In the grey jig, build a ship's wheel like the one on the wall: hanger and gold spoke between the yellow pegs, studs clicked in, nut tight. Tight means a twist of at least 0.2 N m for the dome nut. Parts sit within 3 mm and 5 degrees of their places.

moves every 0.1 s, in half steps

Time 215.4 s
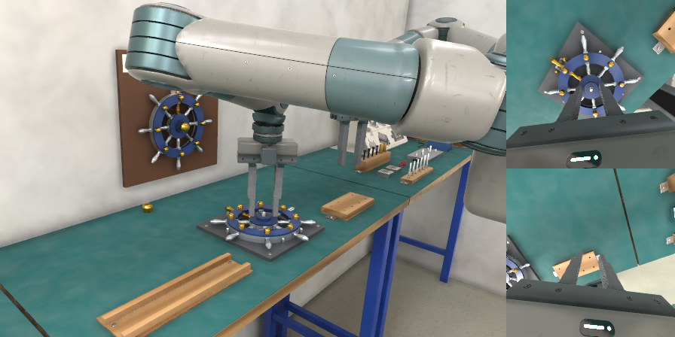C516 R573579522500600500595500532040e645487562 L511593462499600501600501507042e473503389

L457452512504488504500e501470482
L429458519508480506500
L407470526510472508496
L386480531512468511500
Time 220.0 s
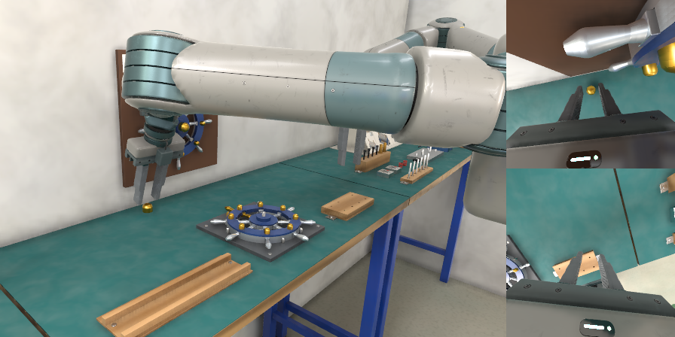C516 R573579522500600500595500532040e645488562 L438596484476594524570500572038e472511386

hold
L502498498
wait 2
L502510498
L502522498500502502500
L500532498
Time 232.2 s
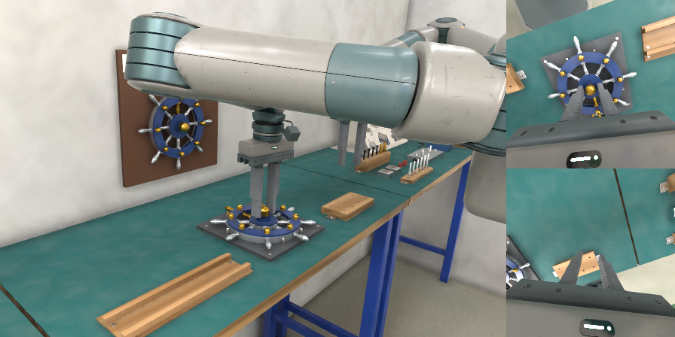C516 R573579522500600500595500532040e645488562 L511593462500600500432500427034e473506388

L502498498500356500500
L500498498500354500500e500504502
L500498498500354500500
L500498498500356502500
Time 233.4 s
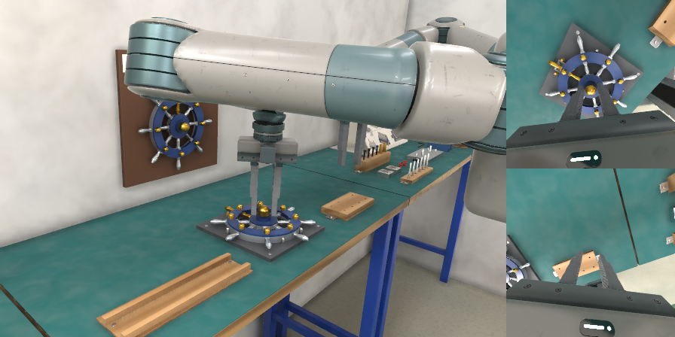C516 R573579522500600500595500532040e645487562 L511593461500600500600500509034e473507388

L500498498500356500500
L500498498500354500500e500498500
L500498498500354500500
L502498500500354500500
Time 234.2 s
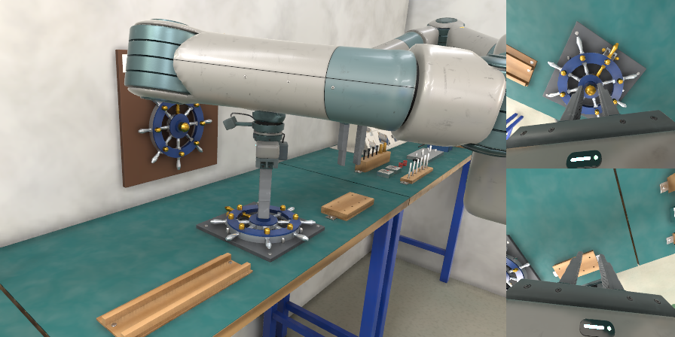C516 R573579522500600500595500532040e645488562 L511593462500600500498500600034e473508388

L502498498502480500500
L500498498502506500500
L500498498500548500500
L500498498500590502500
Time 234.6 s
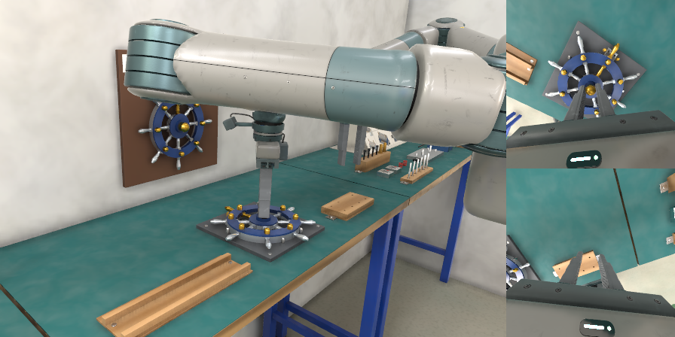C516 R573579522500600500595500532040e645488562 L511593461500600500507500600025e473508388

L500498498500622502500e500496502
L500498498500634500500
L500498498500640500500
L500498498500640500500e502498506
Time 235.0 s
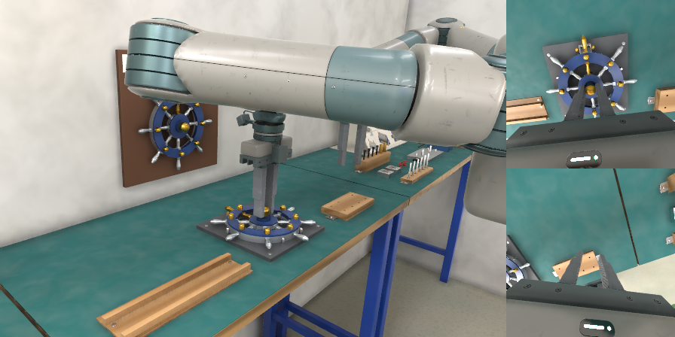C516 R573579522500600500595500532040e645488562 L511593461500600500572500569025e473507388

L500498498500642500500
L502498498500642500500
L502498498500642500500e502498506
L502498498500642500500
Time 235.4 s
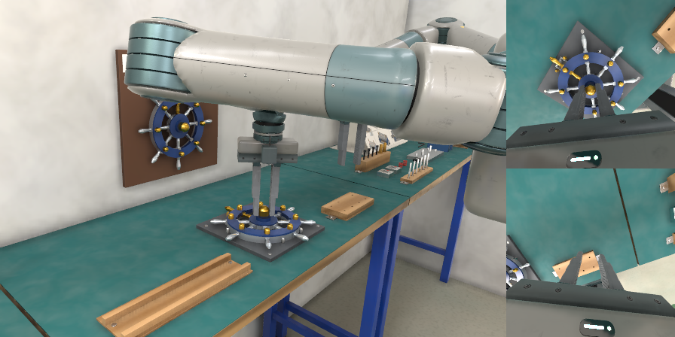C516 R573579522500600500595500532040e645487562 L511593461500600500600500508025e473507388

L500498498500642500500
L500498498500642500500e502496504
L500498498500642500500
L500498498500642500500
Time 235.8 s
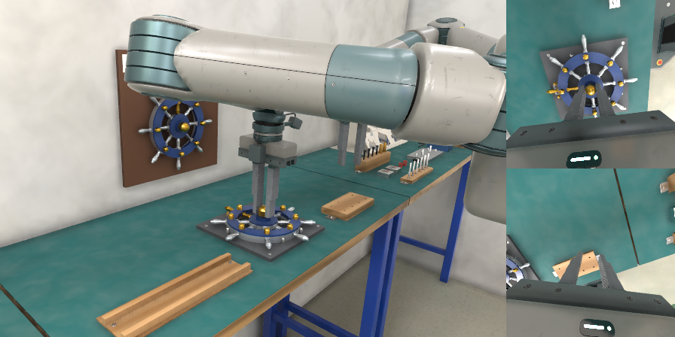C516 R573579522500600500595500532040e645488562 L511593461500600500576500435025e473507388

L500498498500642500500
L500498498500642500500e502498506
L500498498500642502500
L500498498500642502500
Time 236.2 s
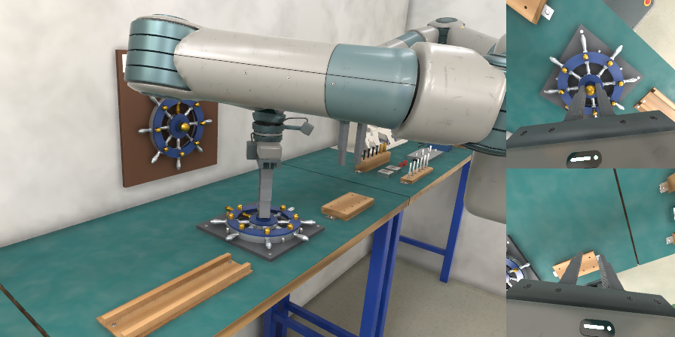C516 R573579522500600500595500532040e645488562 L511594462500600500497500400025e473506388

L500498498500642502500e502496506
L500498498500642500500
L500498498500642500500
L500498498500642500500e502498506
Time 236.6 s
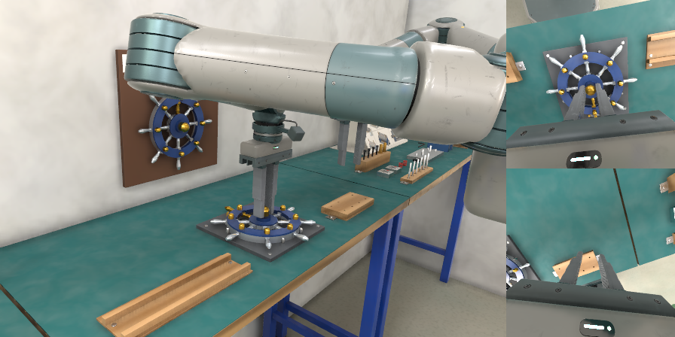C516 R573579522500600500595500532040e645488562 L511594462500600500427500432025e473506388

L500498498500642502500
L500498498500642502500
L500498498500642502500
L500498498500634500500e502496504
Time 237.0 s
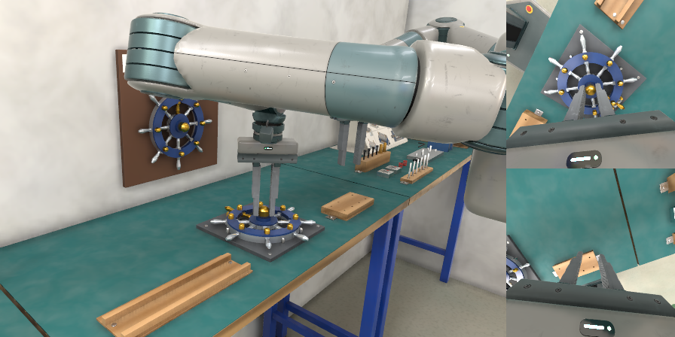C516 R573579522500600500595500532040e645487562 L511594462500600500400500504025e473506388

L500498498500598500500
hold
L500498498500522502500
hold
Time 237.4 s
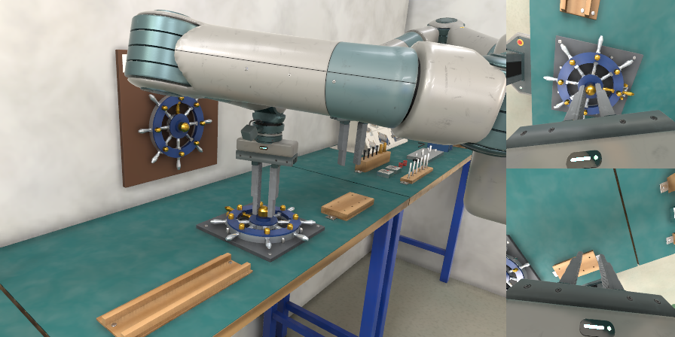C516 R573579522500600500595500532040e645488562 L511594462500600500407500536025e473505388

hold
hold
L500498498500456500510
L500498498500410500500
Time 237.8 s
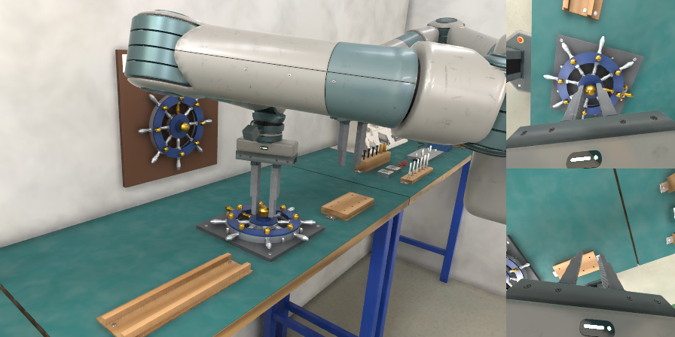C516 R573579522500600500595500532040e645488562 L511594461500600500403500526035e473505388

L502498498500374500500
L502498500500362502500e500500504
L502500500500358502500
L502498500500356502500
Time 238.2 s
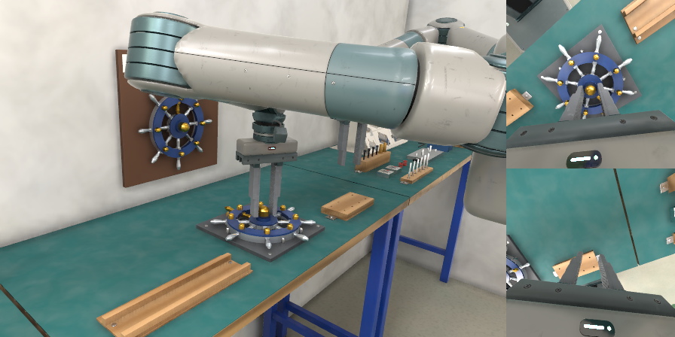C516 R573579522500600500595500532040e645488562 L511594462500600500412500453035e473506388

L502498498500356500500
L502498498502356500500e500500500
L500500498502356500500
L500498498500354500500
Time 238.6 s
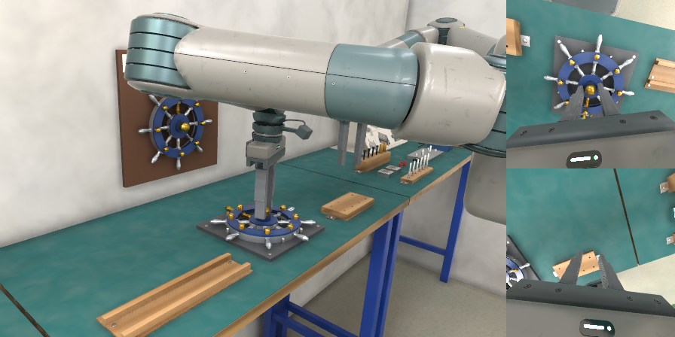C516 R573579522500600500595500532040e645488562 L511594462500600500463500407035e473506388

L502498498500354500500
L502498498500354500500e500502504
L502500498500356500500
L502498498500356500500
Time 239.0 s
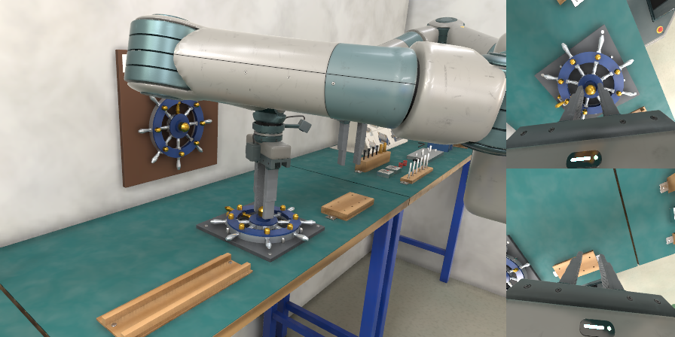C516 R573579522500600500595500532040e645487562 L511594461500600500551500414035e473506388

L502500498500356500500
L500498500500356500500e500504502
L500498500500356500500
L502498500502354500500
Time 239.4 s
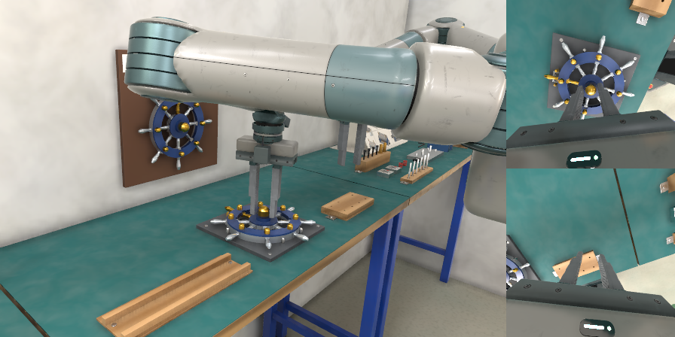C516 R573579522500600500595500532040e645488562 L511594461500600500597500477035e473507388

L502498498502354500500e502502504
L502498498500356500500
L500498498500356500500
L502498500500356500500
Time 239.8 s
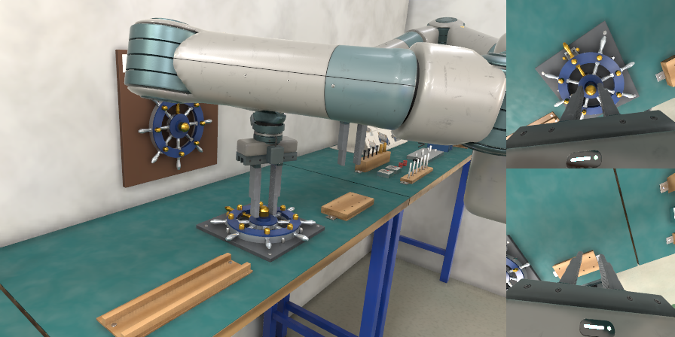C516 R573579522500600500595500532040e645487562 L511594461500600500584500554035e473507388

L502498500500354500500e500506504
L502498498500354500500
L500498498502356500500e500502498
L500500498502364500500
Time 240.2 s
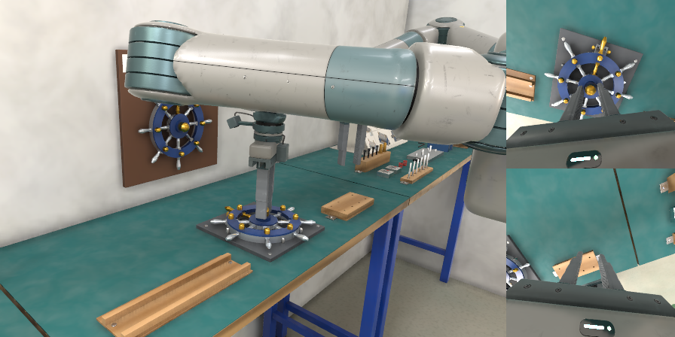C516 R573579522500600500595500532040e645487562 L511594462500600500519500598035e473508388

L500498498502400500500
L502498498500444500465
L502498498500480500500
L502498498500506500500
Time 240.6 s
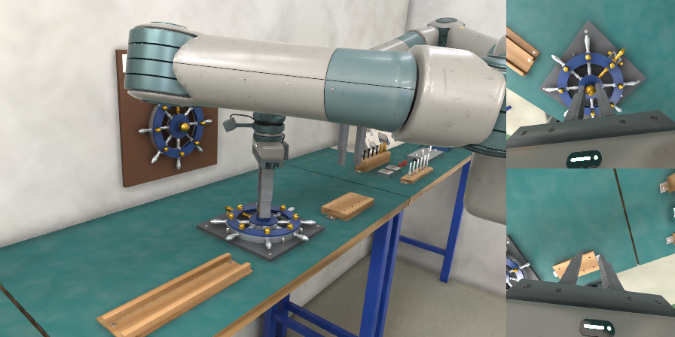C516 R573579522500600500595500532040e645488562 L511594461499600500486500599025e473509388

L502498498500548500500e502496506
L502498498500592500500
L502498498500624500500
L502500498500638500500e502498506
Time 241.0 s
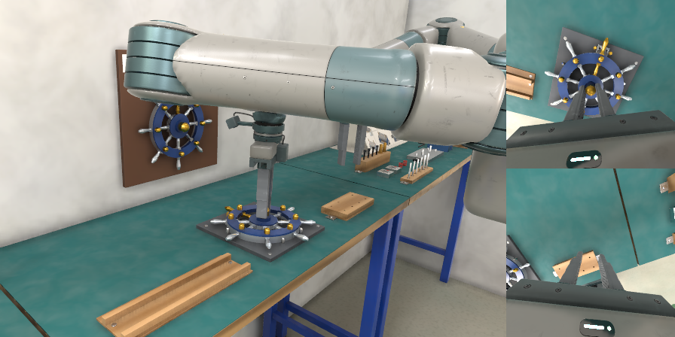C516 R573579522500600500595500532040e645487562 L511594462500600501534500594025e473508388

L502500498498642500500
L502500498498642500500
L502500498500644500500
L502500498500644500500e502498506
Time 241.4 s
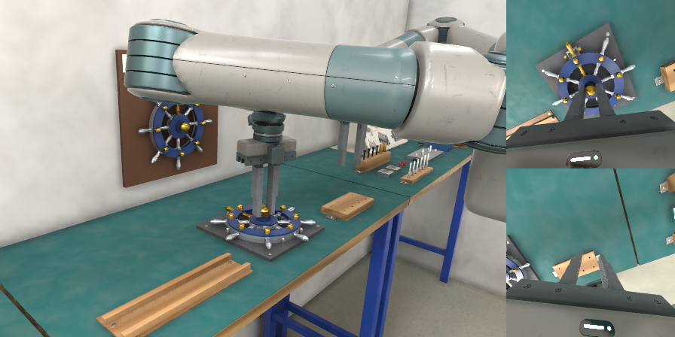C516 R573579522500600500595500532040e645487562 L511594462500600500591500542025e473508388

L502500498500644502500
L502500498500644502500
L500500498500644502500
L500500498500644500500e502494504
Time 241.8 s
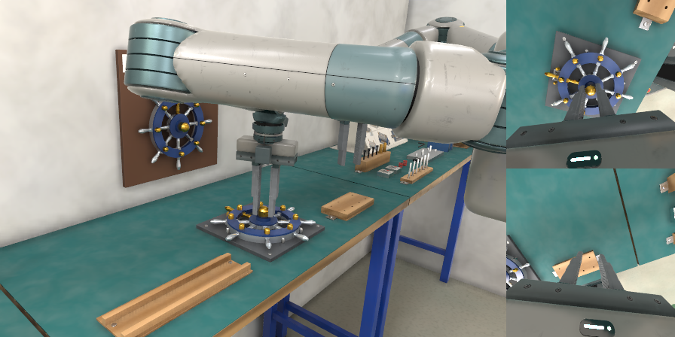C516 R573579522500600500595500532040e645487562 L511594462500600500593500464025e473507388

L500500498500644502500
L500500498500644502500
L500500498500644502500
L500500498500644502500
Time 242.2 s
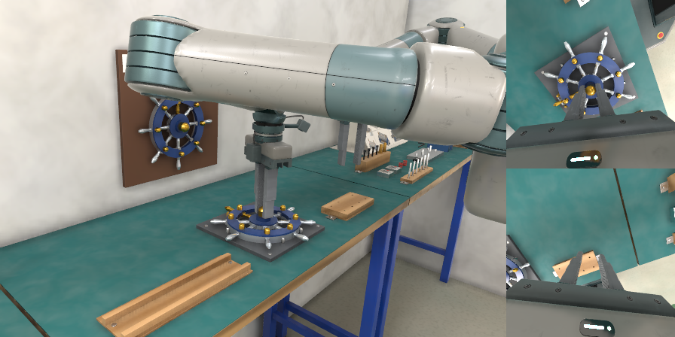C516 R573579522500600500595500532040e645488562 L511594462500600500539500408025e473507388

L500500498500644502500e500496502
L500500498500644502500
L500500498500644500500
L500500498500644500500
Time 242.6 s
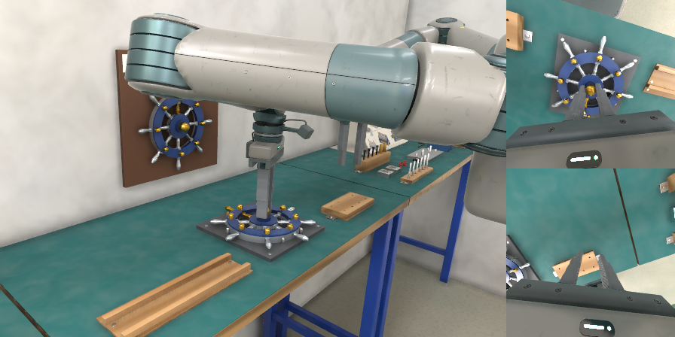C516 R573579522500600500595500532040e645488562 L511594461500600500470500405025e473506388

L500500498500644500500e500498502
L500500500500644500500
L500500500500644500500
L500500500500644500500e502498506
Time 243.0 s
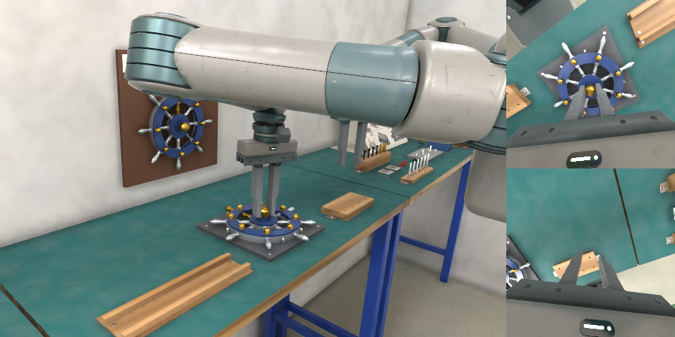C516 R573579522500600500595500532040e645487562 L511594461500600500411500455025e473506388

L500500500500644500500
L500500500500636500500
L500500500500600500500
hold
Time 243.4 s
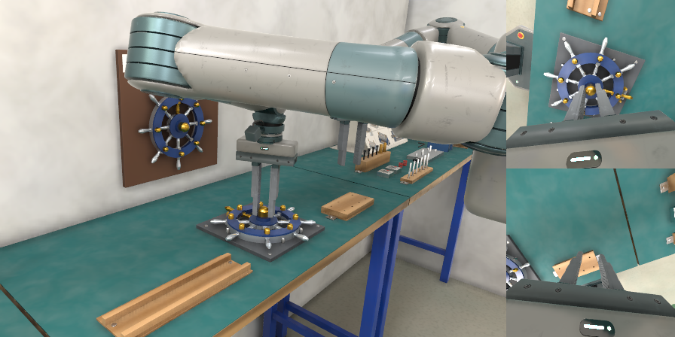C516 R573579522500600500595500532040e645488562 L511594461500600500405500531025e473506388

hold
hold
hold
hold
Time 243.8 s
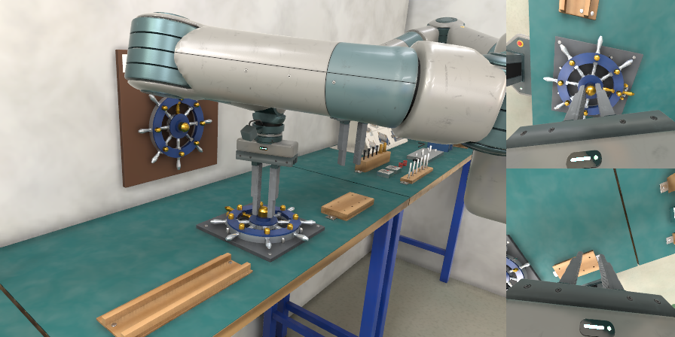C516 R573579522500600500595500532040e645487562 L511594461500600500407500537025e473506388

L502500500500454500510e500496502
L502500500500410500500
L502498500500374500500
L502496500502362500500
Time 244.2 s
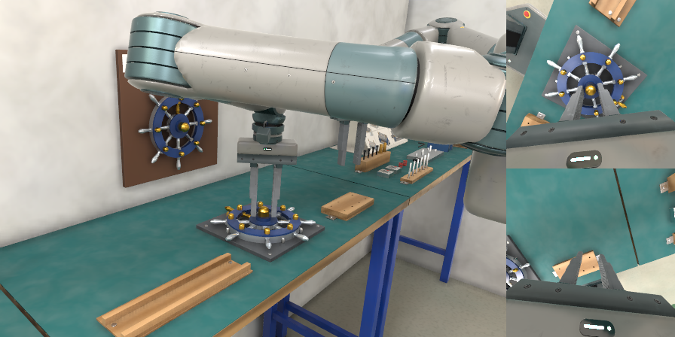C516 R573579522500600500595500532040e645488562 L511594462500600500400500491035e473506389

L500496498502356502500e500502500
L500498498500356500500
L500498498500356500500
L502498498500356500500e500502502
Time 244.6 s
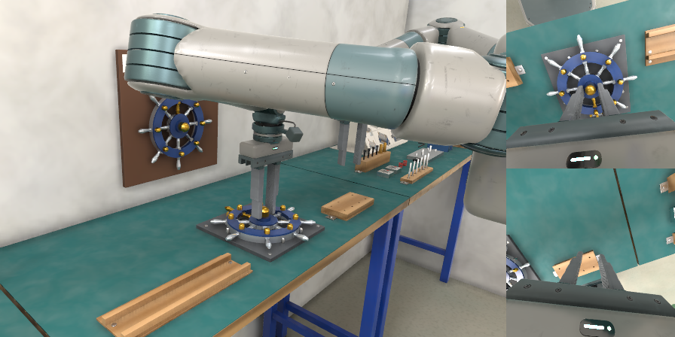C516 R573579522500600500595500532040e645488562 L511594462500600500437500422035e473506388

L502500498500356500500
L502500498500354500500
L502498498500354500500e500502502
L500498498500354500500
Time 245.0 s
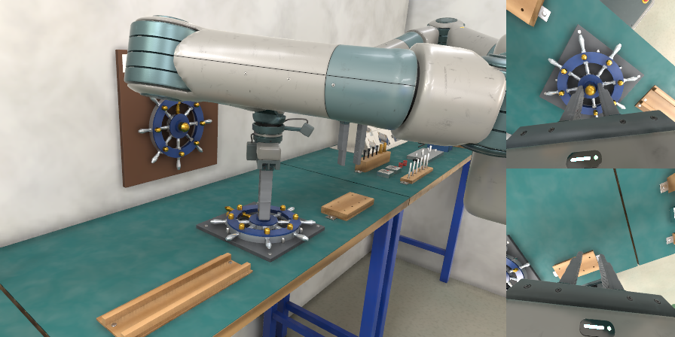C516 R573579522500600500595500532040e645488562 L511594461500600500513500401035e473507388

L500498500500356500500
L502498500500356500500
L502498500500356500500e500504504
L502498498500356500500
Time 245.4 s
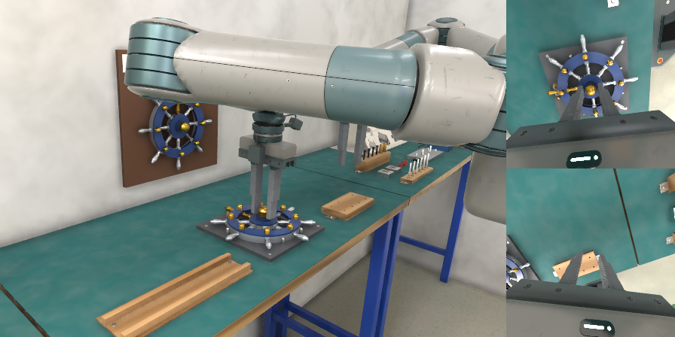C516 R573579522500600500595500532040e645488562 L511594462500600500581500441035e473507388

L502498498500356500500
L502500498500356500500e500502502
L500498500500354500500
L500498500500354500500
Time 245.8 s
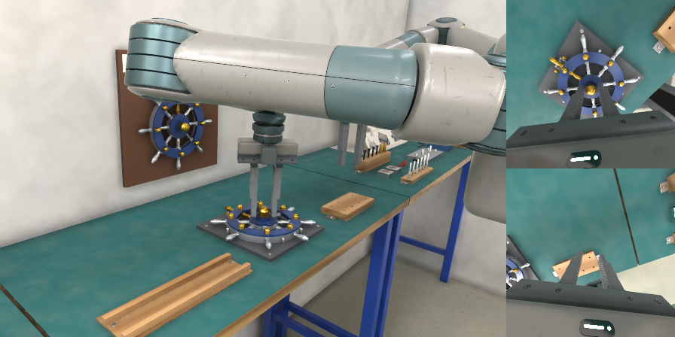C516 R573579522500600500595500532040e645488562 L511594461500600500599500517035e473507388

L502498500500354500500
L502498498500356500500e500504502
L502498498500356500500
L502498498500356500500
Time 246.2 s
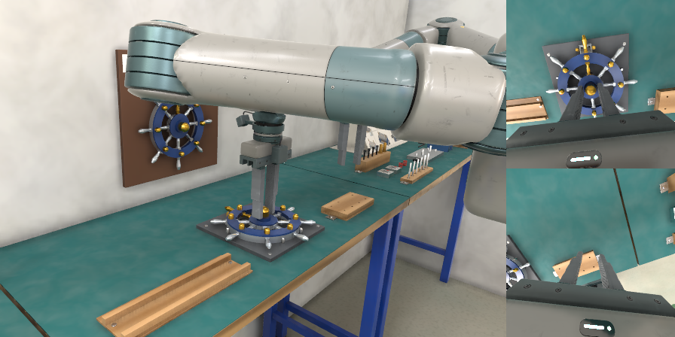C516 R573579522500600500595500532040e645487562 L511594462500600500556500583035e473508388

L502500498502356500500e500504500
L500500498502362500500
L500498498500400500500
L500498498500444500465
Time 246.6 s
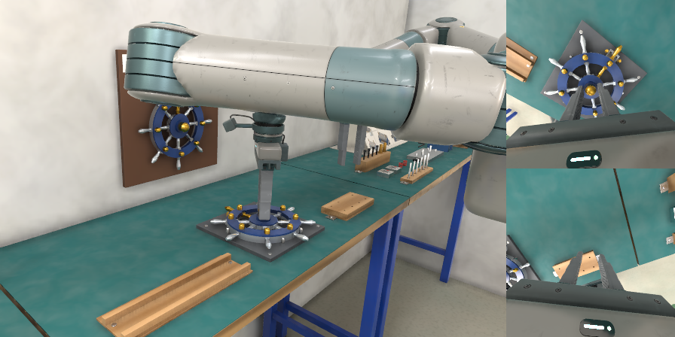C516 R573579522500600500595500532040e645487562 L511594461500600500491500600035e473509388

L502498498500480500500
L502498498500506500500
L502498498500548500500
L502498498500592500500e502496506
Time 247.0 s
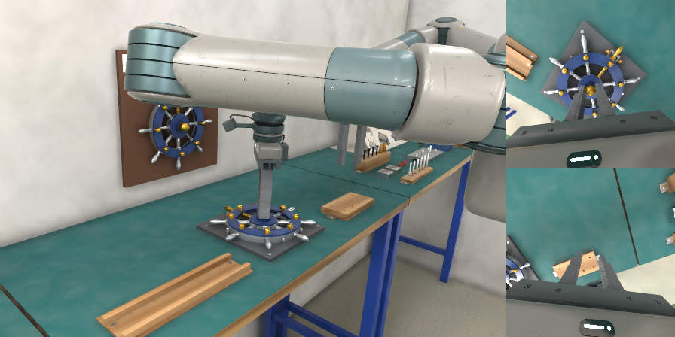C516 R573579522500600500595500532040e645487562 L511594461500600500499500600024e473509388

L502498498500624500500
L502500498500638500500
L502500498500642500500e502498506
L502500498500642500500
